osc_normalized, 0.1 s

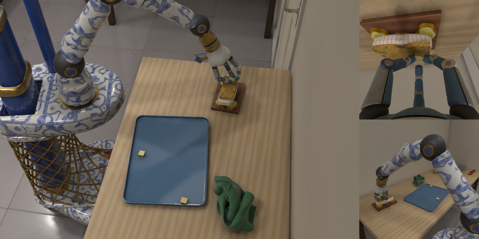R 661 -20 79, 49 -19 -85, 72 64 27, 18, tips 0 -17 146, 15 9 146, -14 8 146. Base. Camera 466 -1212 1274, -1 64 -77, 100 -3 -3

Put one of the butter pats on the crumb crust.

[0.000, 0.000, 0.013, 0.000, 0.000, 0.000, 0.59, 0.000, -0.031, 0.006, 0.025, 0.019, 0.006, -0.031, 0.013, 0.006, 0.000, 0.000, 0.000]
